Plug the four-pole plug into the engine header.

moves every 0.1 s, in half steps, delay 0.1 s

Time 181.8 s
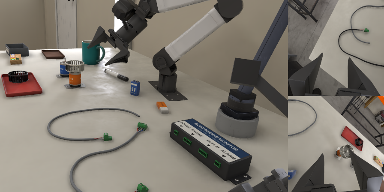C521 R464547447438567459422447533075 L516549293434575506559546567075

hold
R508500486506486507500
R522502466515466515495
R533506451524452524500
R536514448528446526495
R532514448529446524500
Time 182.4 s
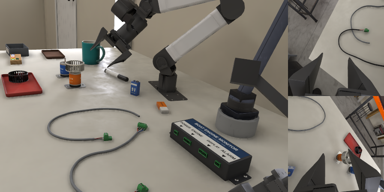C521 R469548439441565452425434503068 L516549293434575506559546567075

R526508450530446526497
R524506450530444526500
R522506451530446526500
R521502448529446528500
R520504450529446528496
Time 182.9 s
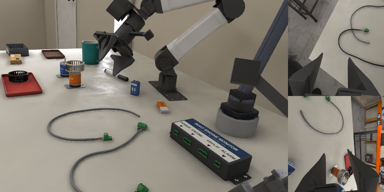C521 R477551426455568442448427455065 L516549293434575506559546567075

R523504449529446528500
R523504447529444528497
R523502447527444527500
R520502445526446529500
R522504444526446529500
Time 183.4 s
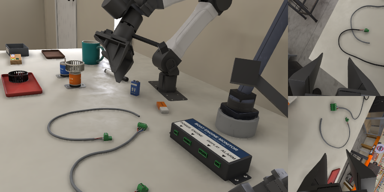C521 R485554414470575441493437423058 L516549293434575506559546567075

R525508448527446527495
R526508450527446527500
R529508449528444526500
R528508451526444525500
R530512452528444526496
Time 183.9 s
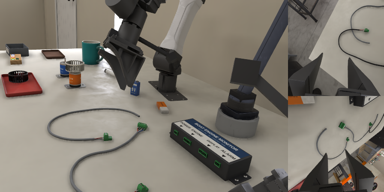C521 R493557402480583448542459419053 L516549293434575506559546567075

R532516453528444526500
R533518451529444524500
R532520453530446522500
R531520455530448522500
R529518460524454519500
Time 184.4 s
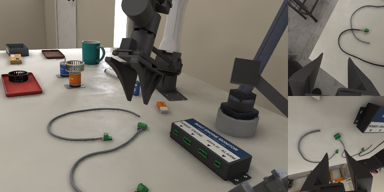C521 R501561390485590460580488442049 L516549293434575506559546567075

R523514468519462517497
R513510480515474511500
R507508488512484507500
R503504493507490505500
hold
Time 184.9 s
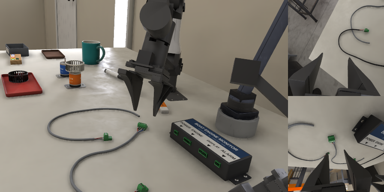C521 R504564385485593466591500458046 L516549293434575506559546567075

hold
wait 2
R497520507507496494496
R494542515511496490491
R493552516512496488500
R491550516509496491500
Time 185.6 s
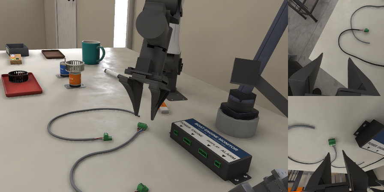C521 R504569387490595470592497461037 L516549293434575506559546567075

R493544510
R498534505503498497497
R499526502
R500520500
hold
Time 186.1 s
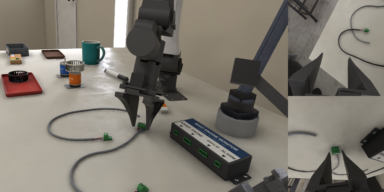C521 R503575388492596472592497462034 L516549293434575506559546567075

hold
R501510503
hold
R501510503501500498466
hold
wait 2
